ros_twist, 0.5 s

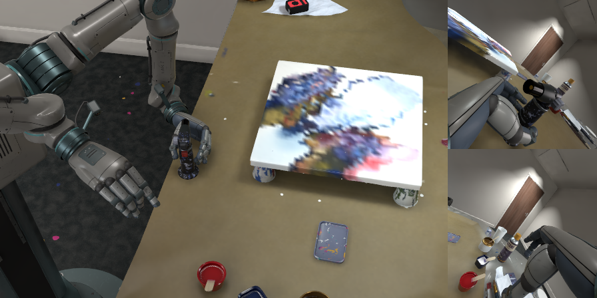R 453 115 1035, 45 11 -89, 89 0 45, 81, tips 15 -10 122, 18 103 119, 4 69 118, -13 78 121, -27 86 104. L 294 399 805, 55 -81 -21, -83 -56 -1, 41, tips 15 -9 122, 21 -69 123, 4 -60 123, -12 -61 120, -28 -76 107. Camera 1021 -245 1831, -48 50 -72, 75 66 -4

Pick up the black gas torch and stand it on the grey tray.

right_twist: {linear: {x: 0.000, y: 0.000, z: 0.000}, angular: {x: 0.00, y: 0.00, z: 0.00}}
right_gripper: {position: 0.065}
right_thumb: {thumb_x: 0.000, thumb_y: 0.000, thumb_z: 0.000}
right_index: {index_x: 0.000, index_y: 0.000, index_z: 0.000}
right_middle: {middle_x: 0.003, middle_y: -0.014, middle_z: -0.028}
right_ring: {ring_x: 0.005, ring_y: -0.029, ring_z: -0.057}
right_little: {little_x: 0.011, little_y: -0.050, little_z: -0.054}
left_twist: {linear: {x: 0.000, y: 0.000, z: 0.000}, angular: {x: 0.00, y: 0.00, z: 0.00}}
left_gripper: {position: 0.017}
left_thumb: {thumb_x: 0.000, thumb_y: -0.013, thumb_z: -0.002}
left_index: {index_x: 0.000, index_y: 0.012, index_z: -0.002}
left_middle: {middle_x: 0.000, middle_y: 0.010, middle_z: -0.003}
left_ring: {ring_x: 0.000, ring_y: 0.009, ring_z: 0.000}
left_little: {little_x: -0.001, little_y: 0.025, little_z: 0.001}
